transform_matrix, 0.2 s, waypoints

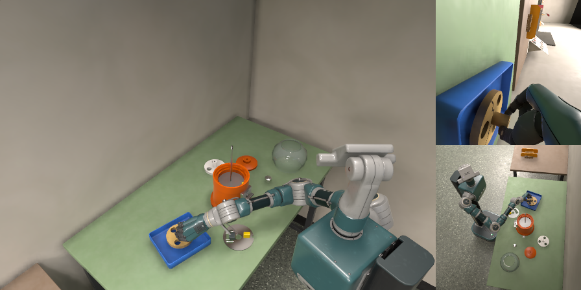R 534 244 908, 79 25 -56, -30 95 0, 8, tips 15 31 124, 15 62 125, 7 45 63, -10 43 56, -22 42 51. Base. Camera -162 555 1910, 64 -46 -61, -59 -81 -1
matrix: -0.529 -0.302 0.793 0.534 -0.167 0.953 0.252 0.244 -0.832 0.001 -0.555 0.908; gripper: 0.008; thumb: 0.015 0.031 0.124; index: 0.015 0.062 0.125; middle: 0.007 0.045 0.063; ring: -0.010 0.043 0.056; little: -0.022 0.042 0.051
base: 0.000 0.000 0.000

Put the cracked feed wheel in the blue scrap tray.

matrix: -0.529 -0.302 0.793 0.534 -0.167 0.953 0.251 0.243 -0.832 0.001 -0.555 0.899; gripper: 0.000; thumb: 0.016 0.047 0.119; index: 0.017 0.046 0.120; middle: 0.007 0.045 0.062; little: -0.021 0.042 0.050
